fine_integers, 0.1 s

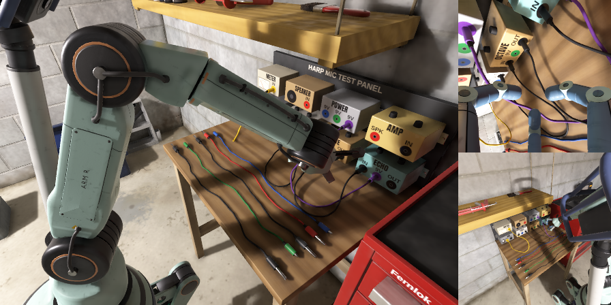R 565 -88 93, 61 38 -69, -70 -14 -70, 35, tips 0 -28 133, 21 12 133, -21 12 133. Base. Camera 96 -428 535, 40 70 -60, 84 -53 -6
56546,-8768,9294,-19028,14068,-3710,3492,0,-2776,13261,2107,1210,13296,-2107,1216,13303,0,0,0

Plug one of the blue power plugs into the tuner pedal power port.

54703,-4618,8959,-21729,10888,-4923,2682,0,-2326,13265,1679,972,13290,-1680,978,13298,2,-1,0
